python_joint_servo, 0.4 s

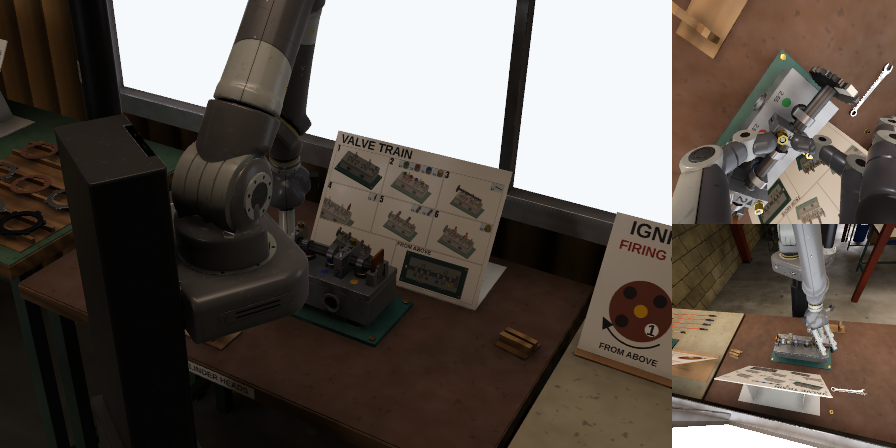R joints -33 35 21 132 -64 12 40, 319 350 160, 8 16 -98, 41 90 18, 15, tips 0 -21 158, 30 121 161, 0 18 160, -30 124 158. Torso joints 932. Base. Camera -316 -1042 1078, 41 76 -51, 88 -47 0
arm.servo_j([-0.569, 0.612, 0.364, 2.295, -1.111, 0.206, 0.696])
arm.gripper.move(0.015)
arm.move_thumb(0.000, -0.021, 0.158)
arm.move_index(0.030, 0.121, 0.161)
arm.move_middle(0.000, 0.018, 0.160)
arm.move_ring(-0.030, 0.124, 0.158)
torso.move(0.932)
base.move(0.000, 0.000, 0.000)

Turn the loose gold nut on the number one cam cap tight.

arm.servo_j([-0.569, 0.616, 0.366, 2.291, -1.099, 0.214, 0.705])
arm.gripper.move(0.006)
arm.move_thumb(0.000, -0.016, 0.158)
arm.move_index(0.030, 0.125, 0.157)
arm.move_middle(0.000, 0.013, 0.160)
